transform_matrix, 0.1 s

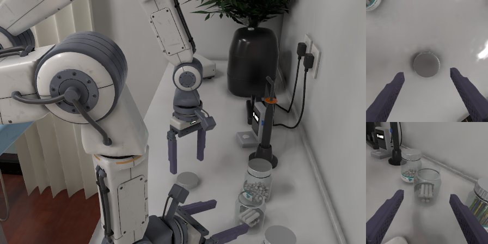R 790 18 74, 66 68 -31, 72 -70 0, 80. L 689 211 67, 0 0 -100, -69 -72 0, 80. Camera 762 -522 594, -10 87 -48, 99 11 0
right matrix: 0.215 0.719 0.661 0.790 0.221 -0.695 0.684 0.018 0.951 -0.001 -0.308 0.074; gripper: 0.080
left matrix: 0.722 -0.692 -0.004 0.689 -0.692 -0.722 0.000 0.211 -0.003 0.002 -1.000 0.067; gripper: 0.080

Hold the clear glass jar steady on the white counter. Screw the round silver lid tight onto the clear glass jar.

right matrix: 0.214 0.719 0.661 0.800 0.221 -0.695 0.684 0.029 0.951 0.000 -0.308 0.070
left matrix: 0.721 -0.693 -0.003 0.690 -0.693 -0.721 0.000 0.211 -0.003 0.002 -1.000 0.059
